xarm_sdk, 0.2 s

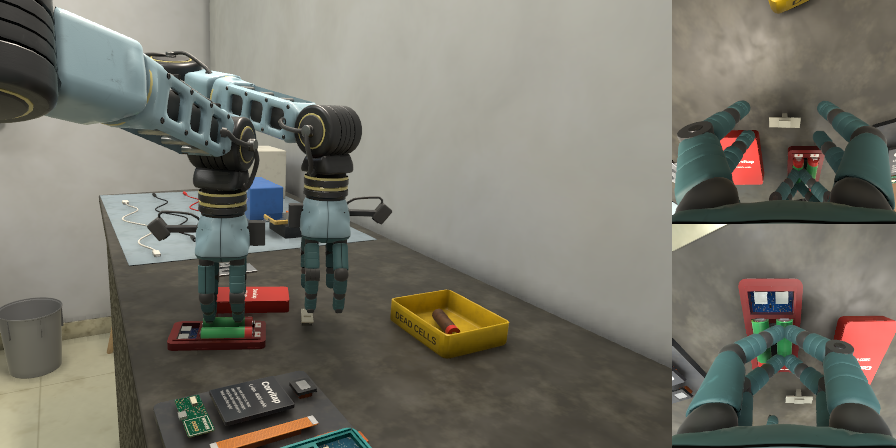R 455 85 898, 1 0 -100, -9 100 0, 0, tips 19 -6 130, 19 7 130, -19 7 130, -19 -7 130. L 584 121 917, 0 0 -100, 8 -100 0, 68, tips 19 42 131, 19 -43 131, -19 -42 131, -19 42 131. Base. Camera 561 -544 1178, 6 97 -24, 100 -5 5
right.set_servo_cartesian([455.3, 84.6, 898.4, 179.9, 0.3, -174.8])
right.set_gripper_position(0)
right.move_thumb(18.6, -5.8, 130.2)
right.move_index(18.6, 7.4, 130.0)
right.move_middle(-18.6, 7.0, 130.0)
right.move_ring(-18.6, -6.5, 130.2)
left.set_servo_cartesian([584.3, 121.5, 916.6, 179.8, 0.1, 4.4])
left.set_gripper_position(519)
left.move_thumb(18.8, 41.9, 131.3)
left.move_index(18.6, -42.6, 131.0)
left.move_middle(-18.6, -41.6, 131.0)
left.move_ring(-18.6, 41.9, 130.8)
base.move(0.0, 0.0, 0.0)

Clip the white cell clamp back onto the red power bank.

right.set_servo_cartesian([455.6, 84.4, 890.9, 180.0, 0.2, -174.9])
right.move_thumb(18.6, 0.2, 128.2)
right.move_index(18.6, -1.6, 127.0)
right.move_middle(-18.6, -2.0, 127.1)
right.move_ring(-18.6, 1.5, 127.2)
left.set_servo_cartesian([585.1, 121.6, 916.0, 179.8, 0.1, 4.5])
left.set_gripper_position(515)
left.move_middle(-18.6, -42.0, 131.0)
left.move_ring(-18.6, 42.2, 130.8)
